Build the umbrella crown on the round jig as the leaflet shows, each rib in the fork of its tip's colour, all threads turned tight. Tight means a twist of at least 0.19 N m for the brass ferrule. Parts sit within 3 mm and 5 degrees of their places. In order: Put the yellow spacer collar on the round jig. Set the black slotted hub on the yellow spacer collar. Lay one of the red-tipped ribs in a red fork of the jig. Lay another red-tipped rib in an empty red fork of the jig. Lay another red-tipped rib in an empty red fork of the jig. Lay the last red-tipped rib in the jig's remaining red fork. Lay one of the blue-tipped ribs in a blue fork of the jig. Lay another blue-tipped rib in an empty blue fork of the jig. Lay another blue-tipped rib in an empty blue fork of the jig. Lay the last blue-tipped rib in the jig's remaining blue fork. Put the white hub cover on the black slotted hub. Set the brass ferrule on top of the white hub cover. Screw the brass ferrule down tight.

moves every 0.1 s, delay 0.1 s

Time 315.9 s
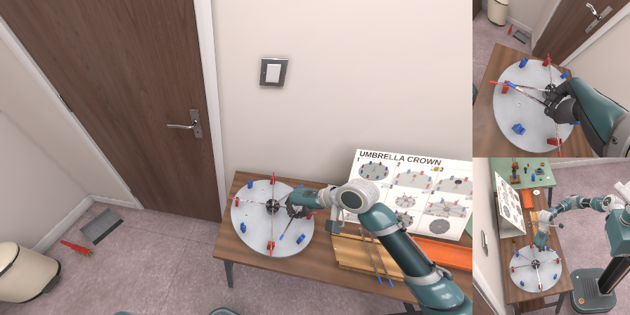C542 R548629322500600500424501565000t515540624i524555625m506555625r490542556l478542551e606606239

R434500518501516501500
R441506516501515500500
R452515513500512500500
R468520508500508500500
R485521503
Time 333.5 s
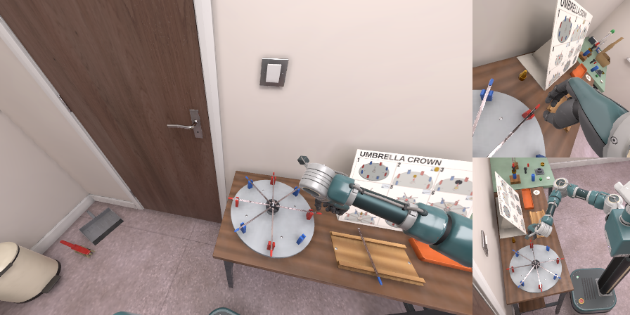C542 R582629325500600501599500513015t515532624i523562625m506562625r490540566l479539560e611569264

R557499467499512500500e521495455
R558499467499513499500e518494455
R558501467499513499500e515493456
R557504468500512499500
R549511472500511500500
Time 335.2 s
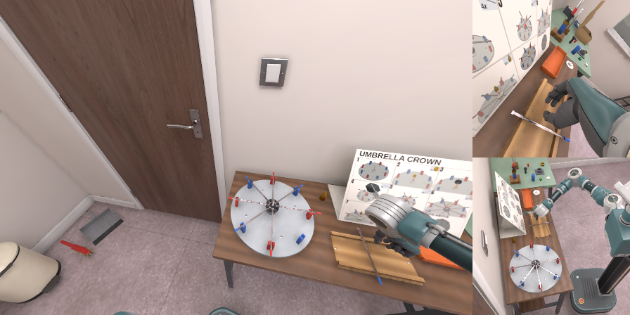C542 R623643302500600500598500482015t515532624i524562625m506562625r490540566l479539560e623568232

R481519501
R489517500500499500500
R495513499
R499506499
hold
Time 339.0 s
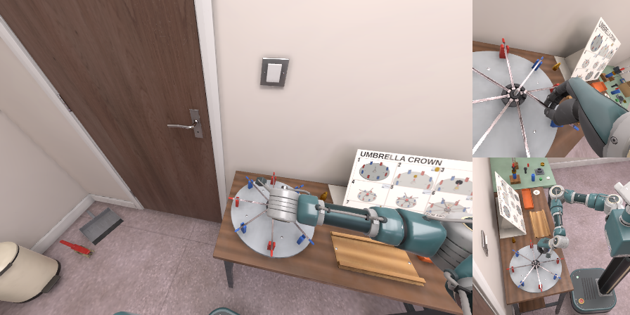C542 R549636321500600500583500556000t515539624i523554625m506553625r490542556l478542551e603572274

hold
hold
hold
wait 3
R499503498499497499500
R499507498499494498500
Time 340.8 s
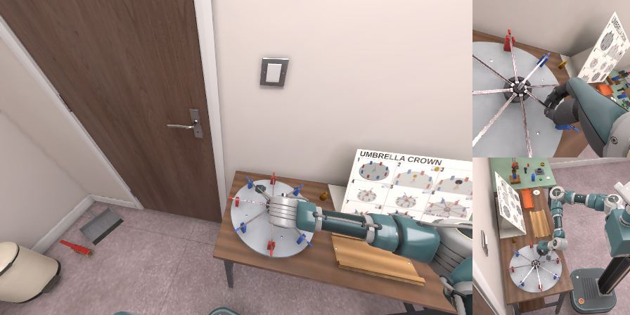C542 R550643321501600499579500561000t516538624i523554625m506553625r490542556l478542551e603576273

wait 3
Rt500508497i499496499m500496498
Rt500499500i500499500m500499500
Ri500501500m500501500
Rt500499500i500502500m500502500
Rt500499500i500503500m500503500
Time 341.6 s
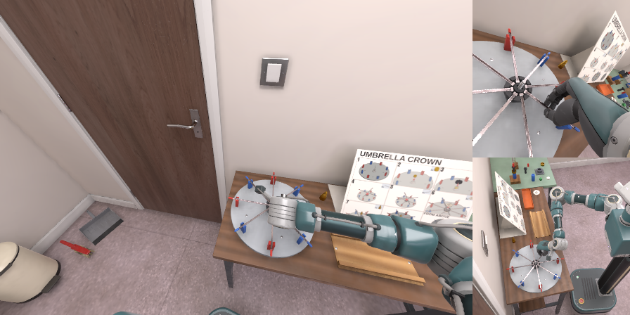C542 R550644321501600499579500561003t515536624i524555625m506554626r490542556l478542551e602576273

Rt500498500i500503500m500503500
Rt500492500i500508500m500510500r500500503l500499503
Rt500487500i500513500m500514500r500499503
Rt500490500r500498507l501498506
Rt500494500r500500504l500499504
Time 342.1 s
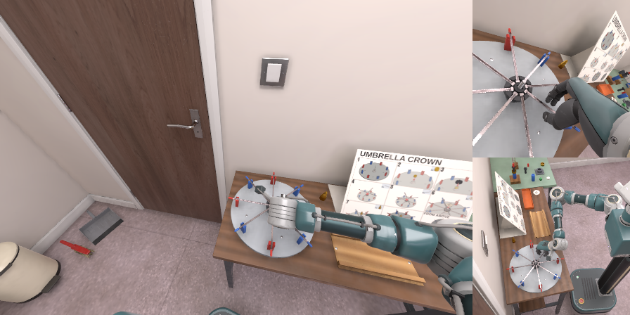C542 R550644321501600499579500561024t515527624i523566625m507566625r490542559l478541553e602576273

Rr500499503l500500503
Rr500500502l500500502
hold
Rr500500502
R499496500r500500502l500500501
R499491499
R501480498
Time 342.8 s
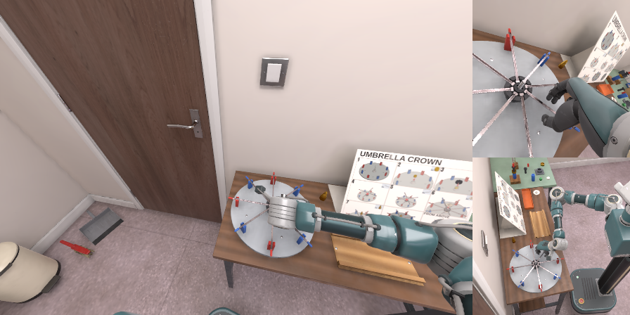C542 R550643321501600499579500561032t515523624i524570625m507570625r490541565l478540558e602576273

R505469497500501500500l501499501e507481497
R519467493500502500500
R539474486500504500500
R557485479500506500500
R565493476500506500500e535485440
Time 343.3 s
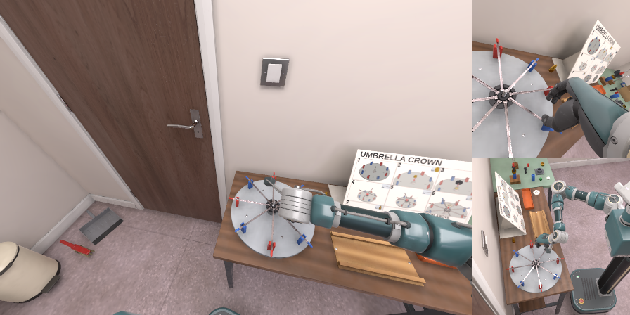C542 R558631318501600499581500559032t515523624i524570625m507570625r490541565l479539560e610569266

R567498476500506499500e531486436
R566499476500506499500e524489435
R566499476500507499500e519491434
R567499476500507500500e512491437
R567500476500507500500e507491441
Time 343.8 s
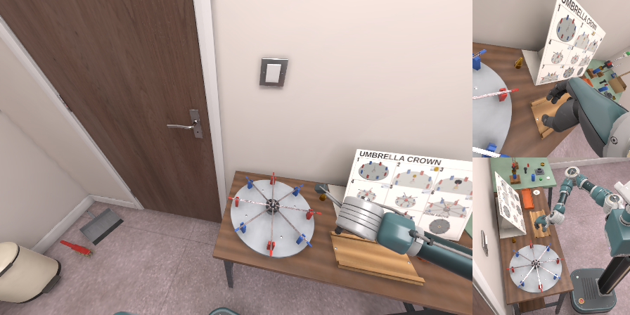C542 R591629307500600499587500549032t515523624i524570625m507570625r490541565l479539560e623562235

R566500476500507500500
R566499476500507499500
R566499476500507499500
R566499475500506499500
R566499475501506500500
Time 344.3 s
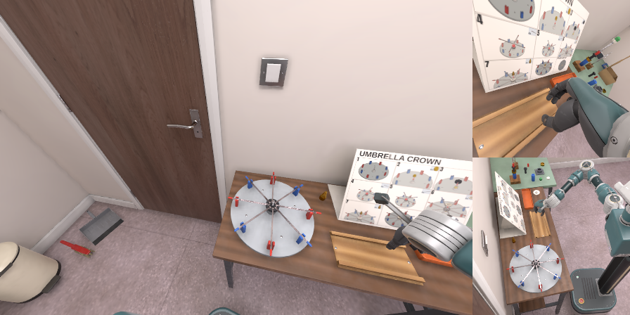C542 R625629296500600499592500538032t515523624i524570625m507570625r490541565l479539560e624559209

R566499476501507500500
R566499476500507500500
R565498476500507499500
R565498476500507499500
R565499475501507499500
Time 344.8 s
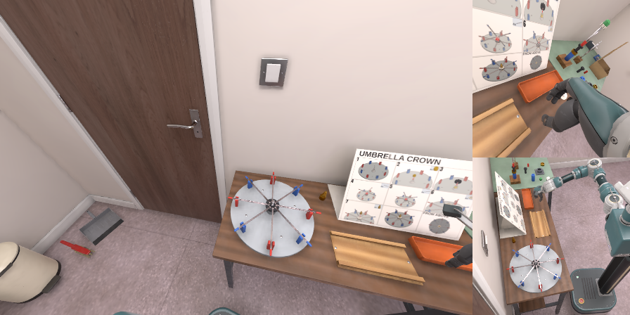C542 R659629284499600499596501528032t515523624i524570625m507570625r490541565l479539560e622558198

R565499476501506500500
R564503476500506500500
R562508478500507499500e506502522
R550521482500506499500e505504527
R531534490
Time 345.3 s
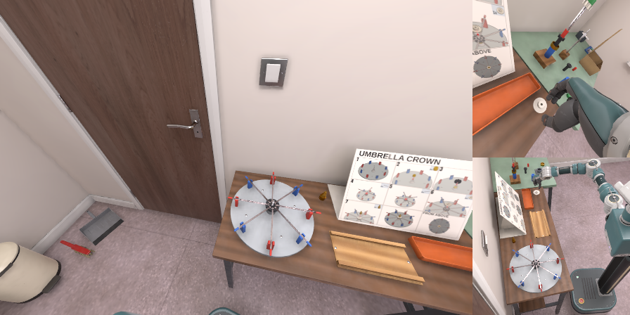C542 R692631272499600499599501516032t515523624i524570625m507570625r490541565l479539560e623559202

R513540496500501499500
R502533499
R498519500
hold
hold
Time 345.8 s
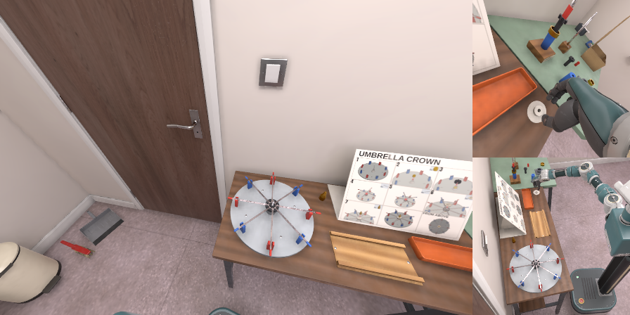C542 R701647269500600500599500513032t515523624i524570625m507570625r490541565l479539560e624563211

hold
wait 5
R497498500
hold
hold
hold
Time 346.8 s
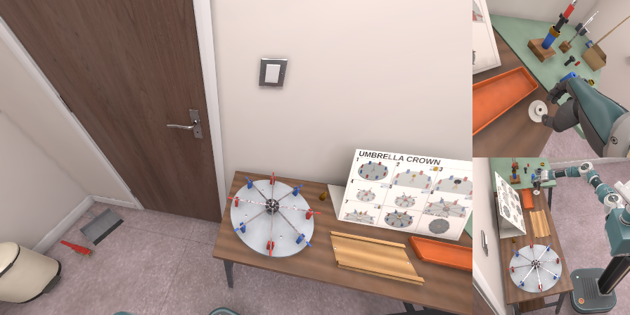C542 R701647270500600500599500513032t515523624i524570625m507570625r490541565l479539560e624563211

R497506502
R496513504
R496516505
R497514503500501500500
R498511501
R498509499
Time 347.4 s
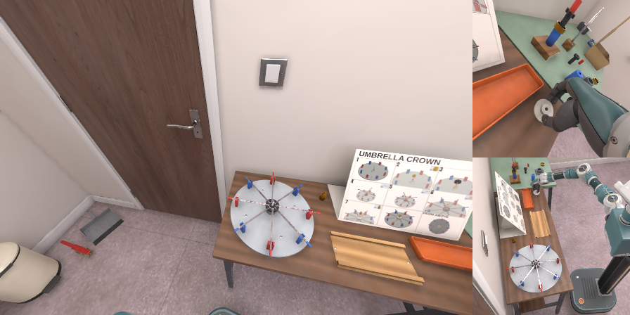C542 R700653271500600500599500513032t515523624i524570625m507570625r490541565l479539560e624565214

hold
hold
R498499500
hold
hold
R498500499
hold
R498500499
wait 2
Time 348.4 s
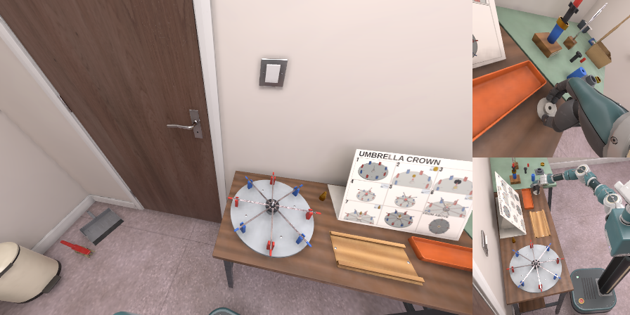C542 R701655271500600500599500513032t515523624i524570625m507570625r490541565l479539560e624567216

R498499500t500505500i500495500m500495500
R498498500
Ri500495500m500495500
R498498499t500504500i500495500m500495500
Rt500504500i500495500m499500500
Rt500499500i500495500m500501500
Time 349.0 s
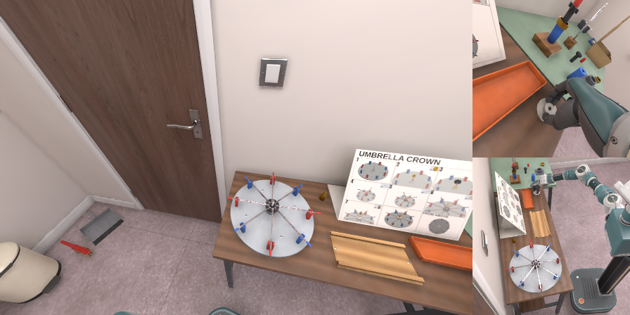C542 R700655271500600500599500513021t515528625i524563625m507565626r490541565l479539560e624566216

Ri500495500
Rt500504499i500498499m500497499
Rt501512497i499497498m500494498r500500499l500500498
Rt501513497i499498499r500500497
Rt500509498l501500497
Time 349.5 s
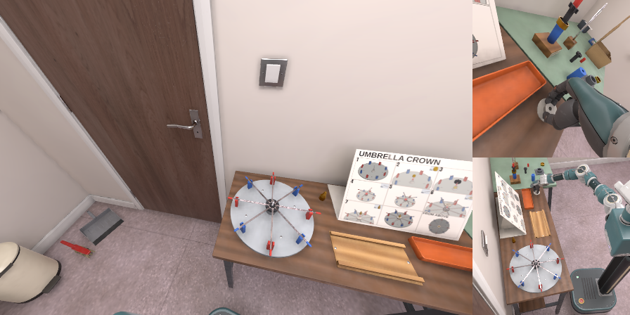C542 R700655271500600500599500513017t516530624i523560625m506564625r490541565l479539559e624566216

Rt500510498i500496499m500495498r500500497
Rt500511497i499495498m500494498r499500497l501501497
hold
Rt501512496i499495498m499493497r500500497l500500498
R498498499m499492497r500501497l500500498
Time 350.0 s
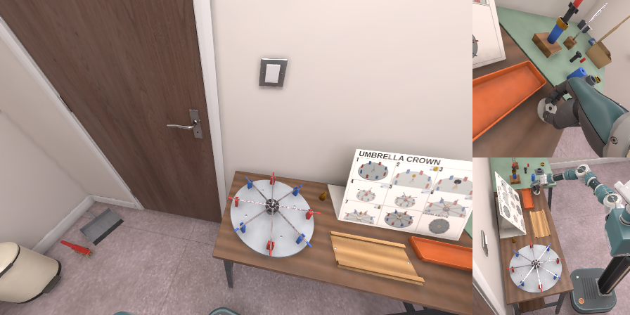C542 R700655271500600500599500513016t515531624i523560625m507564625r490541560l479540555e624566216

R498493499t501513496l500500498
R498485500i499494499r500501498l500501498
R498473499t500513496r500501498
R497462499t500514496i499494498l500501499
R491450502500499500500l500501499
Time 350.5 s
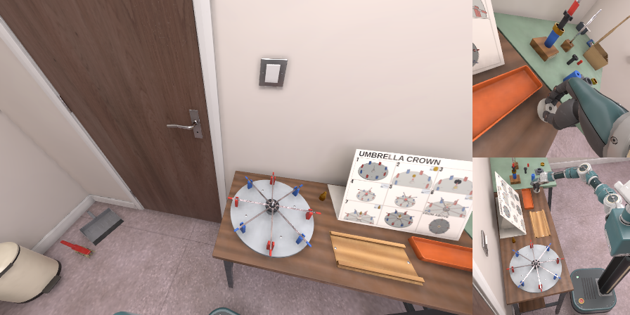C542 R700648271500600500599500513016t516531624i523560625m506564625r490542557l479541552e624564213

R481445507500497500500m500492497r499501499
R462458515500494500500t500515496i499494498m500491497
R445478522500491500500t500516495i499493498
R436493526500490500500
R434498527500490500500
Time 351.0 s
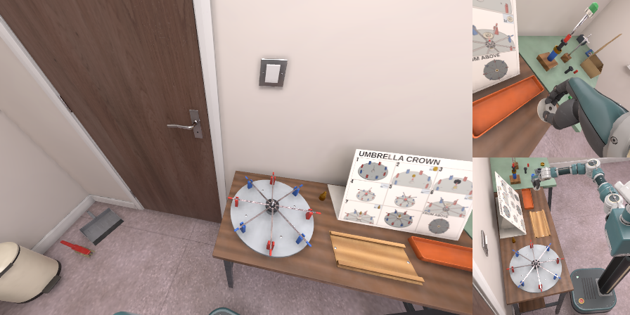C542 R684629278501600500598499522016t516531624i524559625m506564625r490543556l478541551e623559201

R433500528500490500500
R432501528500490501500
R432501528500490501500
R433500528500489501500e504500514
R433500527500489500500e504499520
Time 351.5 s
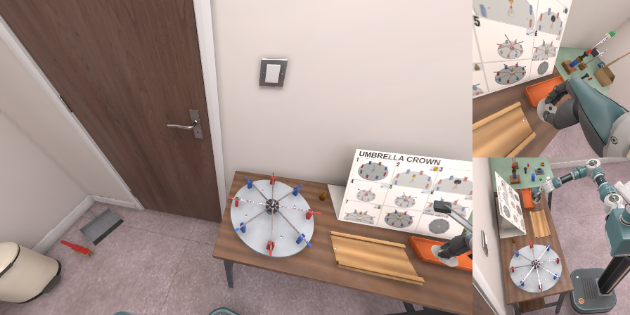C542 R651629292500600500592499538016t515531624i524559625m506564625r490543556l478541551e623559201

R434499527500490500500e505499525
R433500527500490500500
R433499528500490500500
R433500528500490500500
R433500527500490501500
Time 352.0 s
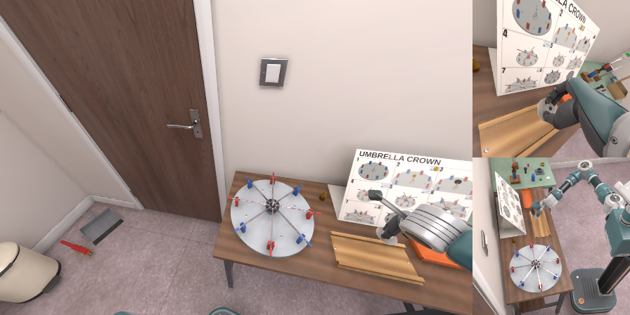C542 R617629306501600500584499554016t515531624i524559625m506564625r490543556l478541551e625559215

R433500527500490501500e496504549
R433499527500490500500e494503551
R433499528500489500500e488504556
R432499527500489501500e483508556
R432499527500490501500e479506557
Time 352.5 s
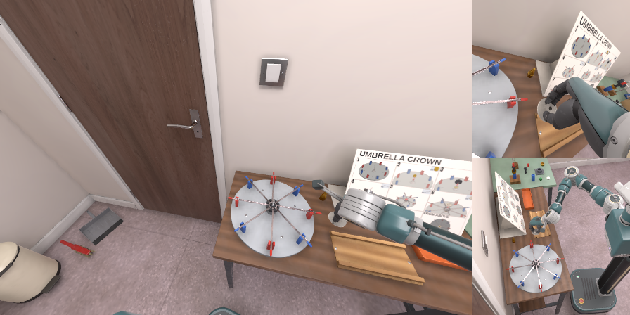C542 R584629319500600500573500568016t515531624i524559625m506564625r490543556l478541551e622562240

R433500526500490500500e475506556
R433499527500490500500e470506555
R434499526500490500500e467506551
R439499524500491500500e466506545
R448500520500492500500e469505536
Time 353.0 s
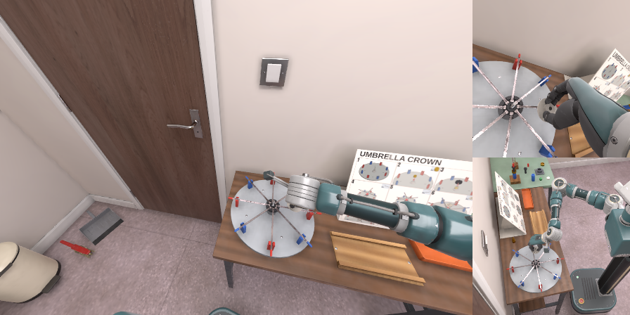C542 R552629333500600500560500580016t515531624i524559625m506564625r490543556l478541551e609565268

R462502514500494501500e477504524
R476502509501496501500
R489502504
R496500501
hold
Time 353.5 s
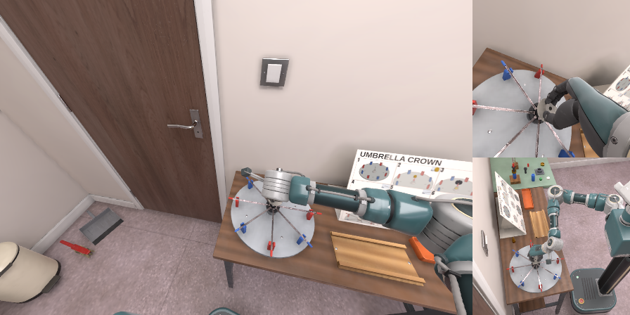C542 R538630338500600500554500584016t515531624i524559625m506564625r490543556l478541551e598567280

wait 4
R499500499500500499500
Rm500490496
R497503499
R496506499
R497507499
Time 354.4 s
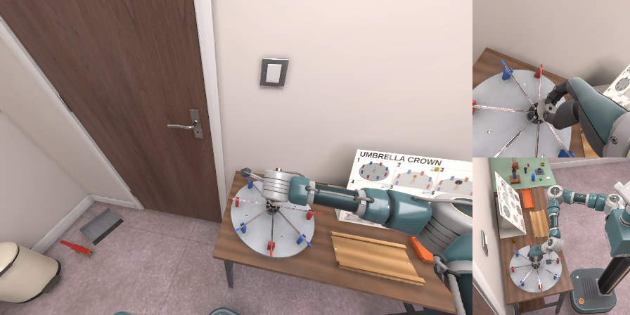C542 R538630338500600500554500584016t515531624i524559625m506564625r490543556l478541551e598567280

R498505500
R500504500
R500504500
R500503499
R499502499
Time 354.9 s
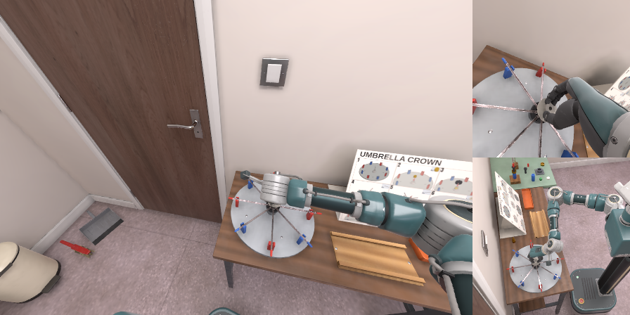C542 R538633338500600500554500584016t515531624i524559625m507564625r490543556l478541551e597569280

hold
hold
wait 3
R499500499
hold
hold
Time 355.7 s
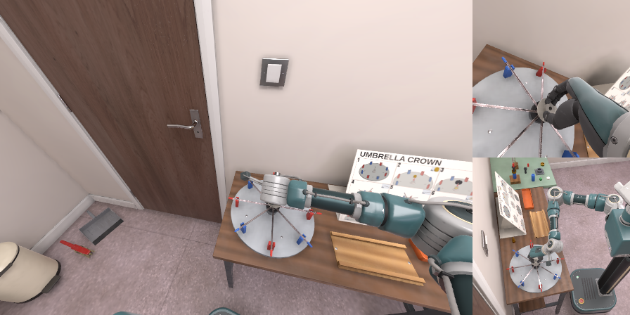C542 R538634338500600500554500584016t515531624i524559625m507564625r490543556l478541551e597569280

R499505499
R499510499
R499512500
R499510500
R499508499
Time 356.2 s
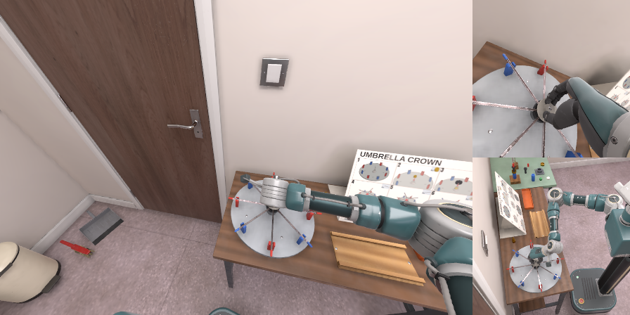C542 R538638338500600500554500584016t515531624i524559625m507564625r490543556l478541551e597571280

R499507499
R499504499
R499502499
hold
hold
Rt500512497i499495499m499492497
